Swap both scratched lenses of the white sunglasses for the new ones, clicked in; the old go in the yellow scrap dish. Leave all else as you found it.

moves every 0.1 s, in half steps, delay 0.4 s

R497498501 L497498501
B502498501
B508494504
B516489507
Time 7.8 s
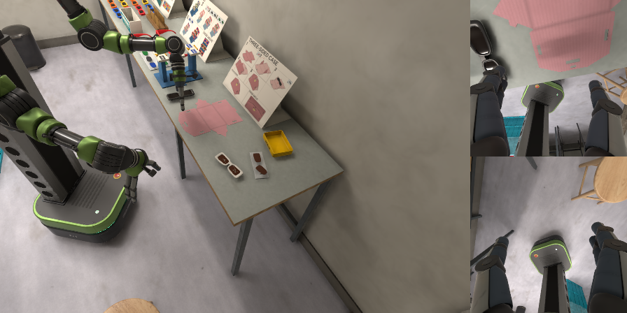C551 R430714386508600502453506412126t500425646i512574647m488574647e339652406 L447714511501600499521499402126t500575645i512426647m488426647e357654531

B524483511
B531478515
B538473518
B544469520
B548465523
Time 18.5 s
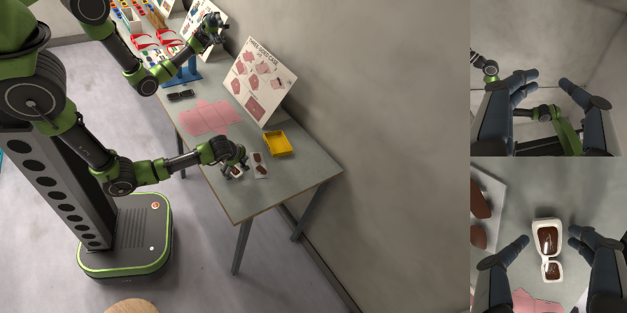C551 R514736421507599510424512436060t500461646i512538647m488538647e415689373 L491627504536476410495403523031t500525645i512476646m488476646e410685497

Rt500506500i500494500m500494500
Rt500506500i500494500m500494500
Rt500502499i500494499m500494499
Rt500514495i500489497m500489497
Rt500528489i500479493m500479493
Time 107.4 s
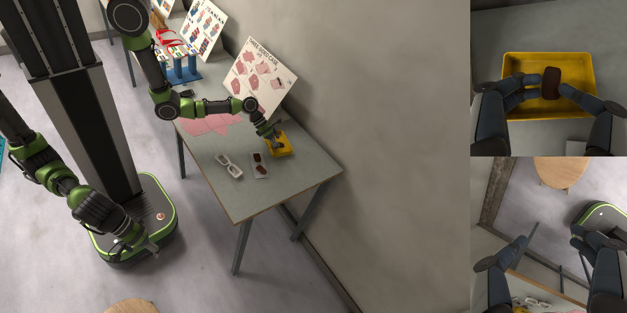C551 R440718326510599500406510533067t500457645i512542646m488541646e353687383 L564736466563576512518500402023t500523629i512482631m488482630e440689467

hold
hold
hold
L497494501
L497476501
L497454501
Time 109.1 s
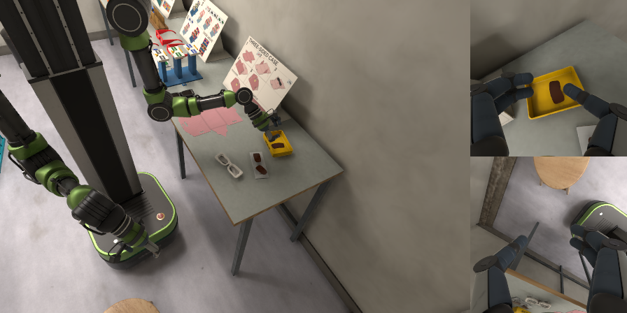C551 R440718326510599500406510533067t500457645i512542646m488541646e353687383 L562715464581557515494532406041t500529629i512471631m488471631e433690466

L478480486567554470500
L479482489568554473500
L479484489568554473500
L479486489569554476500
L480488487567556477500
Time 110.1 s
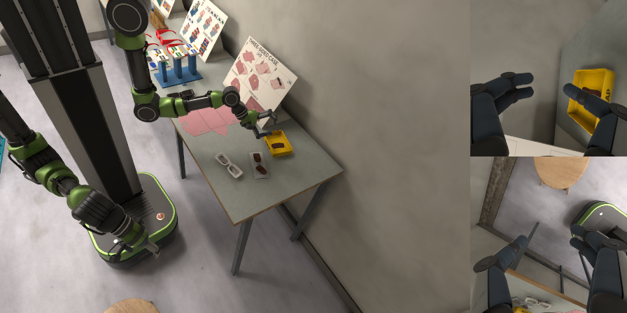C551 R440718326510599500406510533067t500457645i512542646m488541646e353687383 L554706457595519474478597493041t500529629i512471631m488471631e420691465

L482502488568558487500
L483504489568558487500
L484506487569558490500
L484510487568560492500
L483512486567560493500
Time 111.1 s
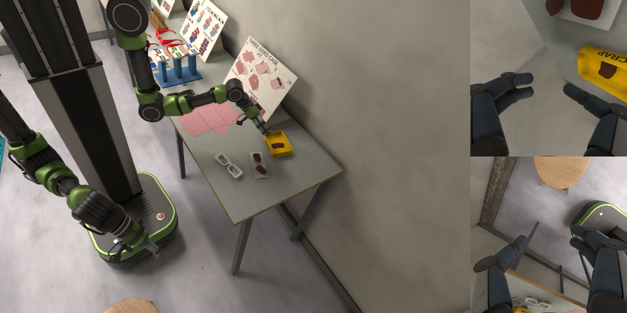C551 R440718326510599500406510533067t500457645i512542646m488541646e353687383 L547709451562549438525563574041t500529629i512471631m488471631e425691465

L485524483564564501500
L485526483563564503500
L485528483563564506500
L485528483562566507500
L485530483561566509500
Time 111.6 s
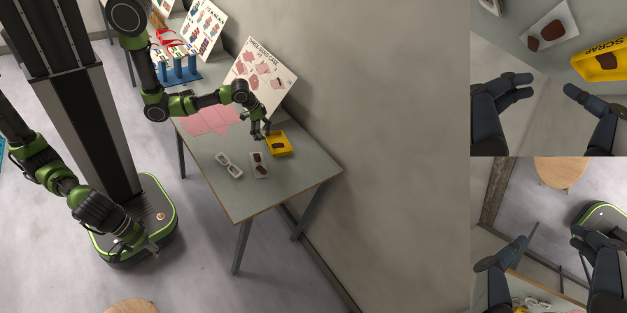C551 R440718326510599500406510533067t500457645i512542646m488541646e353687383 L544714448535576445560527575041t500529629i512471631m488471631e430691465

L485532483560566511500
L487532484557564511500
L488528485548554510500
L490522489538542508500
L494512494523526505500
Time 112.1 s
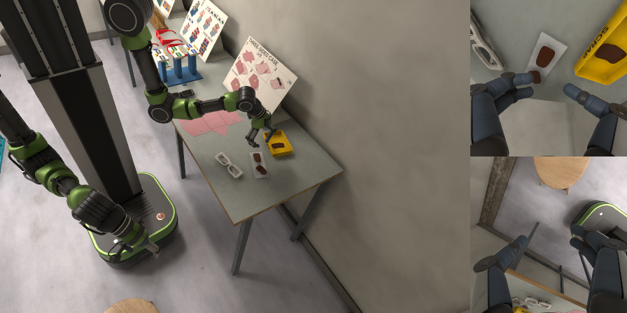C551 R440718326510599500406510533067t500457645i512542646m488541646e353687383 L541721445511595472588503547041t500529629i512471631m488471631e436690463

hold
hold
hold
hold
L495516497
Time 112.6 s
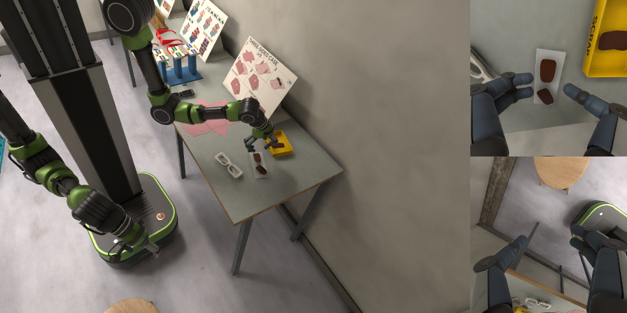C551 R440718326510599500406510533067t500457645i512542646m488541646e353687383 L539726443500600499599500517041t500529629i512471631m488471631e440689461

L493536496500502500500
L493554493
L494558494500504500500
L496552495
L497542498
L497526501
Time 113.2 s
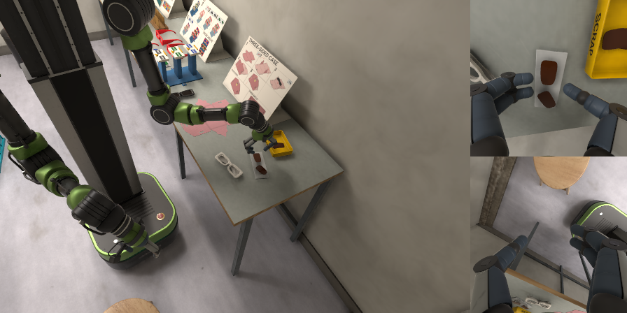C551 R440718326510599500406510533067t500457645i512542646m488541646e353687383 L539729443500600500599500515041t500529629i512471631m488471631e439689461

hold
hold
hold
hold
Lt500496501i500505500m500505500
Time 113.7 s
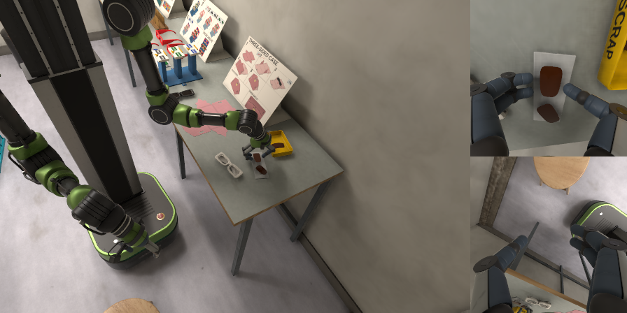C551 R440718326510599500406510533067t500457645i512542646m488541646e353687383 L538739442500600500599500514041t500529629i512471631m488471631e438690461

hold
Lt500495500i500505500m500505500
Lt500495500i500505500m500505500
Lt500495500i500505500m500505500
Lt500495500i500505500m500505500
Lt500495500i500505500m500505500
Lt500495500i500505500m500505500
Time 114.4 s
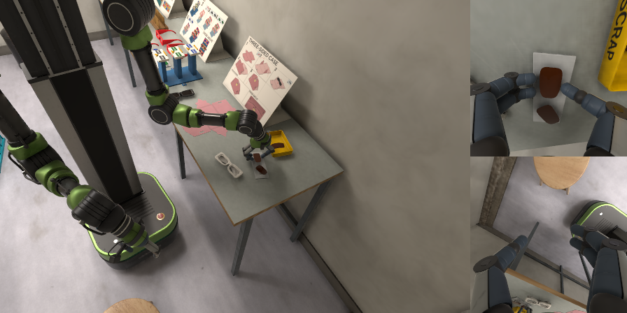C551 R440718326510599500406510533067t500457645i512542646m488541646e353687383 L538739442500600500599500514033t500526630i512475631m488476631e437690461

Lt500499500i500501500m500501500
Lt500498499i500501499m500501499
Lt500496497i500503498m500503498
Lt500495497i500504498m500504498
hold
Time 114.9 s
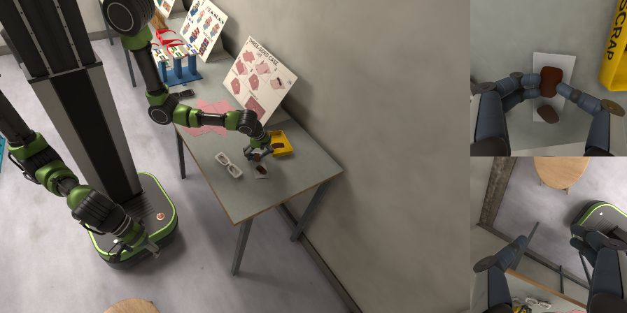C551 R440718326510599500406510533067t500457645i512542646m488541646e353687383 L538739442500600500599500514021t500519630i512481631m488481631e437690461

Lt500494497i500505498m500505498
hold
hold
hold
hold
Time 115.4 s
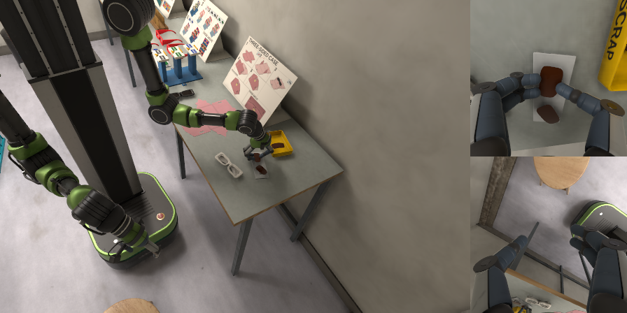C551 R440718326510599500406510533067t500457645i512542646m488541646e353687383 L538739442500600500599500514020t500519629i512481631m488481631e437690461

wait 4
L497496501
L497488501
L498476499
L500466500
L497450501501498498500
L490430501501496498500
L471420497502488497500
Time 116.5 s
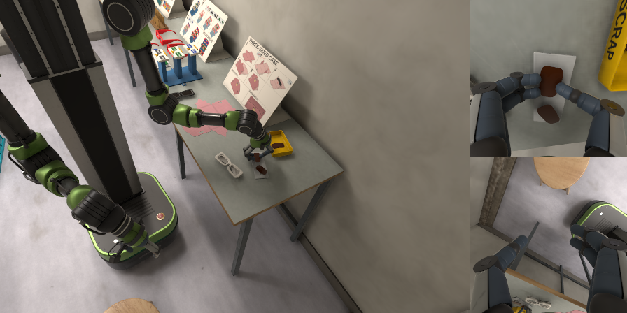C551 R440718326510599500406510533067t500457645i512542646m488541646e353687383 L538738442500600500599500514020t500519629i512481631m488481631e437690461

L441426492503476495500
L416444490505464496500
L401462487506458494500
L399480486506456494500
L396500487505456492500
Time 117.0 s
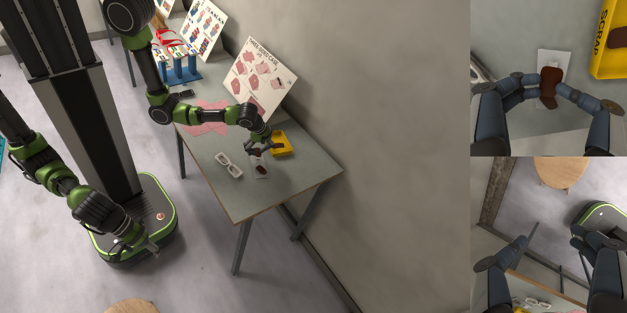C551 R440718326510599500406510533067t500457645i512542646m488541646e353687383 L537728442501600500599499516020t500519629i512481631m488482631e438690461

L397518485505456492500
L399534486504456493500
L409542488506460494500
L428542493505468496500
L450532496504478498500
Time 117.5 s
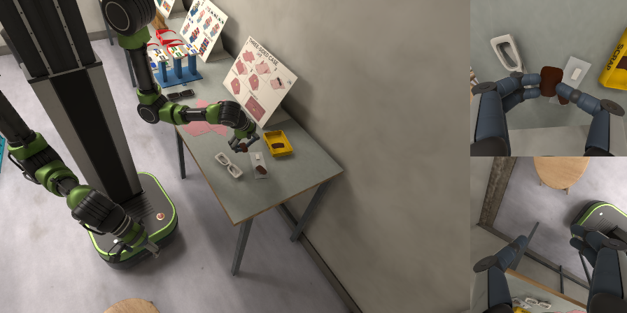C551 R440718326510599500406510533067t500457645i512542646m488541646e353687383 L517721439505600505589493545020t500519629i512481631m488482631e422691465

L472518499501488498500
hold
hold
hold
hold
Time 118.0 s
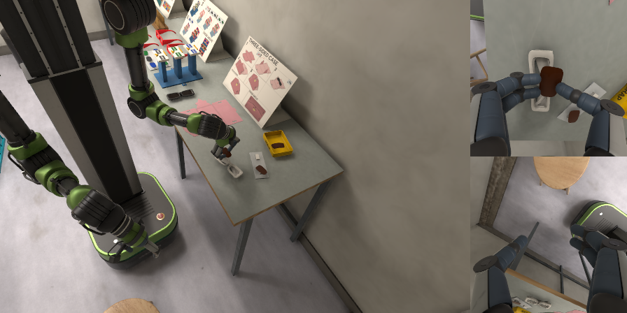C551 R440718326511599500406510533067t500457645i512542646m488541646e353687383 L502728437507599510577488563020t500519629i512481631m488482631e415691469

L498510499498496499500
L498522496498492499500
L494532494498488499500
L494536494498488499500
L495532497498490499500
L497526498
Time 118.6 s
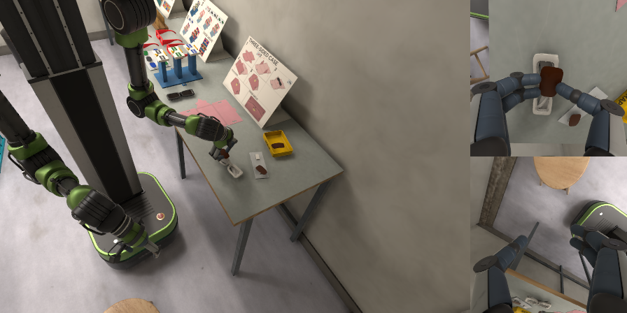C551 R440718326511599500406510533067t500457645i512542646m488541646e353687383 L501729437507599510575488565020t500519629i512481631m488482631e415691470

hold
hold
hold
hold
L499498502498500499500
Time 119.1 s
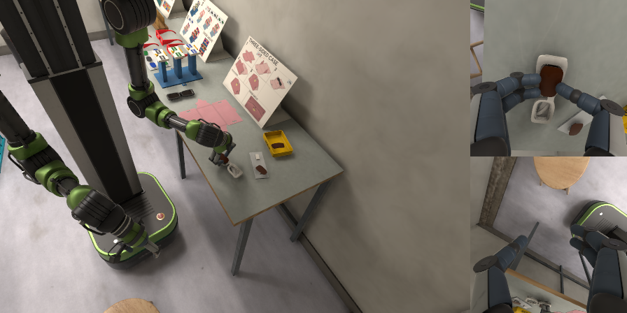C551 R440718326510599500406510533067t500457645i512542646m488541646e353687383 L500736436507599510570488570020t500519629i512481631m488482631e415691470

L498496503
hold
L498500503
hold
hold
hold
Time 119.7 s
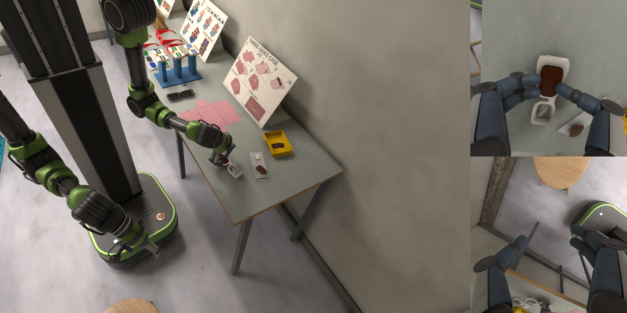C551 R440718326510599500406510533067t500457645i512542646m488541646e353687383 L500737436508599509570488571020t500519629i512481631m488482631e415691470

hold
Lt500496498i500503498m500503498
Lt500502499i500498499m500498499
Lt500510501i500491500m500491500
Lt500513502i500489501m500488501
Lt500511502
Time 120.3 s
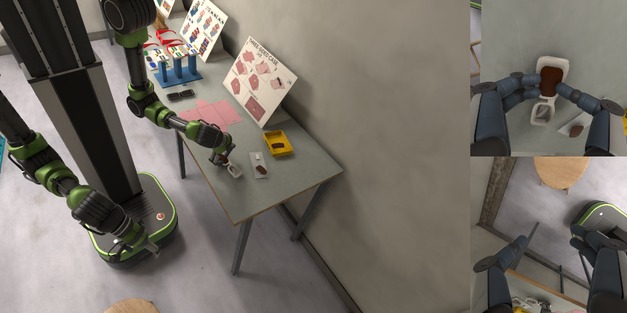C551 R440718326510599500406510533067t500457645i512542646m488541646e353687383 L500737436508599509570488571020t500519629i512481631m488482631e415691470

Lt500505500
Lt500502500
hold
hold
hold
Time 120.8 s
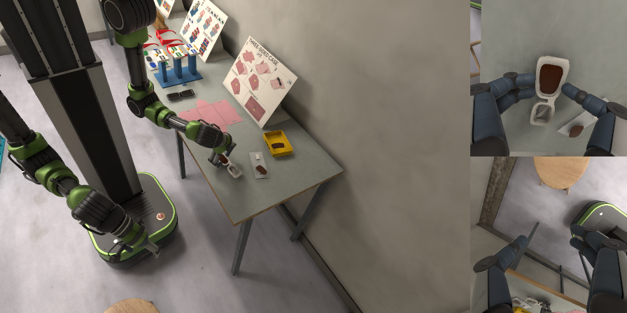C551 R440718326511599500406510533067t500457645i512542646m488541646e353687383 L500737436508599509570488571038t500528630i512473631m488473631e415691470

hold
hold
L498492499
L498482499
L497476498
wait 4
L496498517500502500500
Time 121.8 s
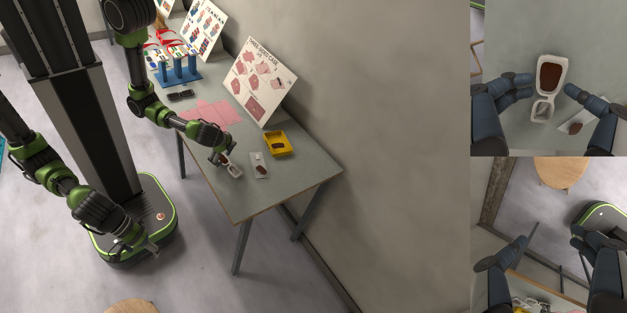C551 R440718326510599500406510533067t500457645i512542646m488541646e353687383 L500735436508599509570488571042t500530630i512471631m488471631e415691470

L494498534500506500500
L491498554502510501500
L489498564502510501500
L489500567502512501500
L491502561500510500500
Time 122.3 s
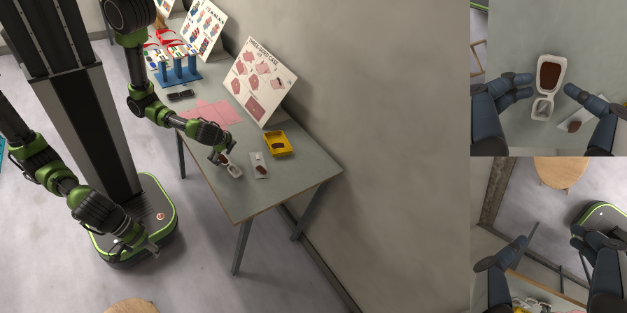C551 R440718326510599500406510533067t500457645i512542646m488541646e353687383 L500734437508599509570488570042t500530630i512471631m488471631e415691470

L493508543500508500500
L495512526
L498512511
hold
L500502500
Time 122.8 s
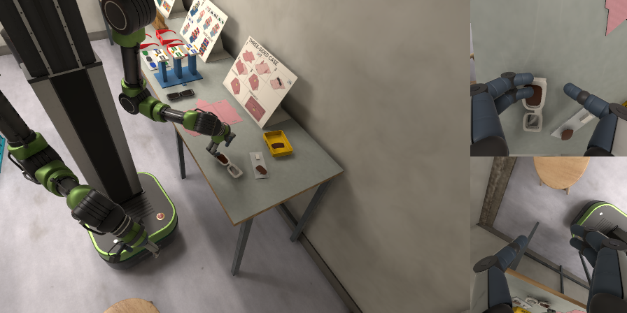C551 R440718326511599500406510533067t500457645i512542646m488541646e353687383 L498734449507599509575489565042t500530630i512471631m488471631e406690473

L501500498
L503498495
L503498495
L503498495
L503500495
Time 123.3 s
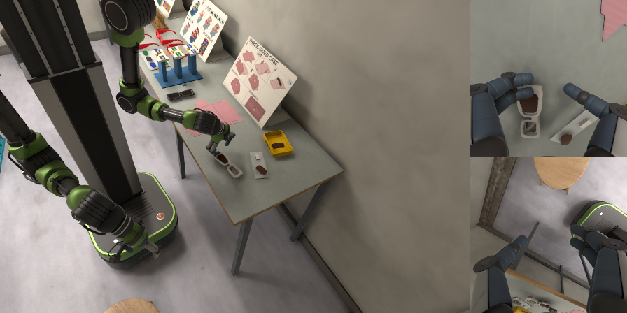C551 R440718326510599500406510533067t500457645i512542646m488541646e353687383 L498736451507599509576489564042t500530630i512471631m488471631e404689474

hold
L501498498
L498490499
L498484496
L498484482
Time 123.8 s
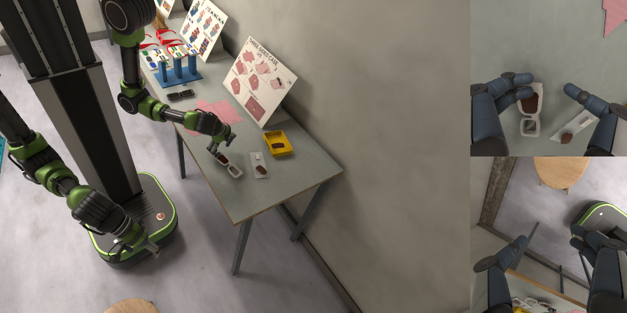C551 R440718326511599500406510533067t500457645i512542646m488541646e353687383 L499736450507599509576489564042t500530630i512471631m488471631e405689473

L500488464
L502492449
L503494445
L503494447
L504494454
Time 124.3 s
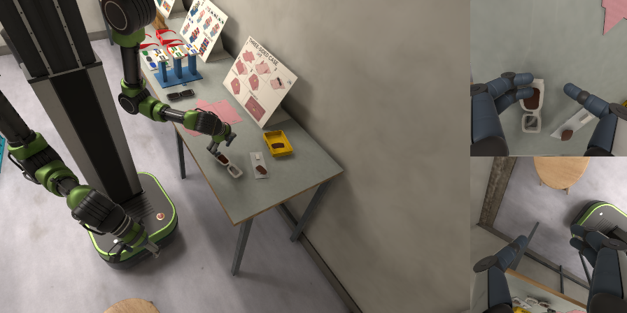C551 R440718326511599500406510533067t500457645i512542646m488541646e353687383 L499734447508599509576489564042t500530630i512471631m488471631e407690473

L502494468
L501496484500500500500
L499498494
hold
hold
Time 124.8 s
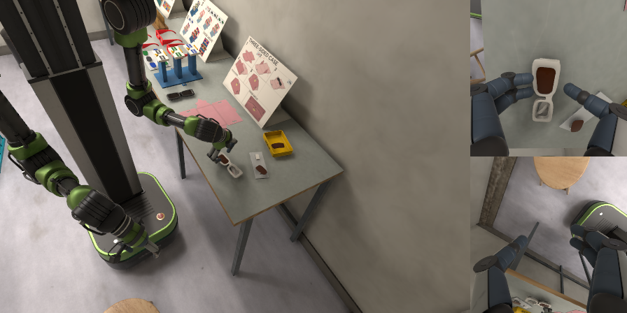C551 R440718326510599500406510533067t500457645i512542646m488541646e353687383 L500733438508599509576488564042t500530630i512471631m488471631e412691471

L510502511
L520508520
L527516528
L528524526
L522528521
L513528513
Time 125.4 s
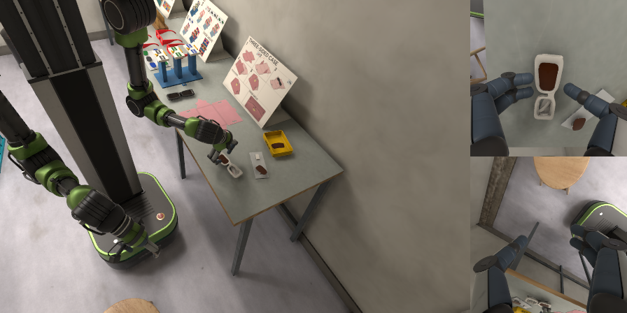C551 R440718326511599500406510533067t500457645i512542646m488541646e353687383 L501733437507599509576488564042t500530630i512471631m488471631e414691471

L504528508
L499530504
L501536506
L501540506m500497504
L502538508i500497505m500496505
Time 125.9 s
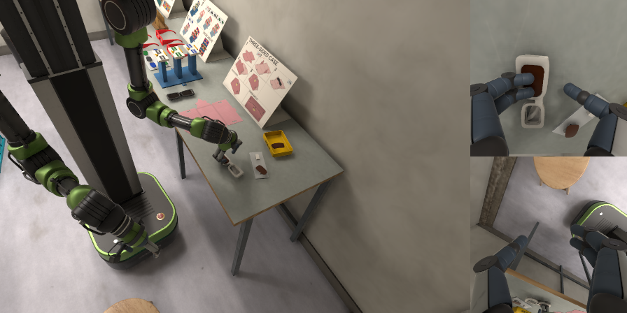C551 R440718326511599500406510533067t500457645i512542646m488541646e353687383 L506737441507599509576489564041t500530630i512472630m488472629e415691469

L502534508i500496506m500495507
L500522507i500495507
L500512507i500495508m500494508
L499500504i500494508m500493509
L496488502i500494508m500492509
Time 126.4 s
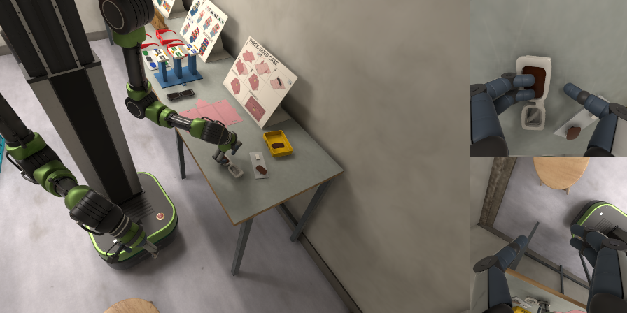C551 R439718325511599501406510533067t500457645i512542646m488541646e353687383 L506739440507599507576490564039t500530630i512473626m488474626e415691469

L489476495i500494506
L481466490i500494505m500493505
L472460481i500496502
L468458476i500502497m500502497
L473470480i500504496m500504496
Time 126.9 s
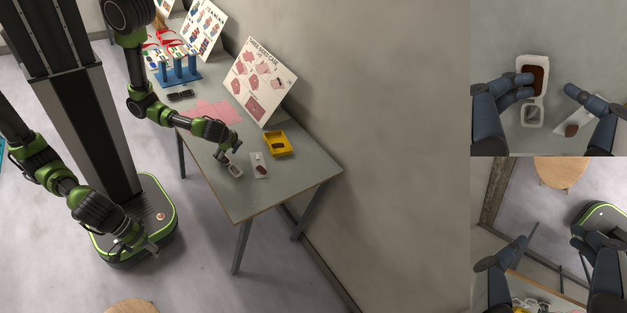C551 R440718326511599500406510533067t500457645i512542646m488541646e353688383 L506737441507599508576490564042t500530630i512471632m488471632e415691469

Li500504496m500505496
Lm500503497
hold
hold
R499496502 L499496502
